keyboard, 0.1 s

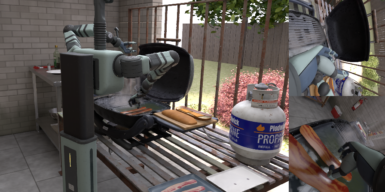R -54 521 1787, 0 100 0, -76 0 65, 31, tips 12 9 91, 13 70 91, 5 36 62, -9 34 55. L -61 114 1861, 100 -1 6, 3 -77 -64, 39, tips 12 -4 104, 13 -74 105, 6 -37 62, -8 -34 55. Base. Camera 772, 1 24 97, 100 -2 0

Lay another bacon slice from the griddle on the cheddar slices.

-
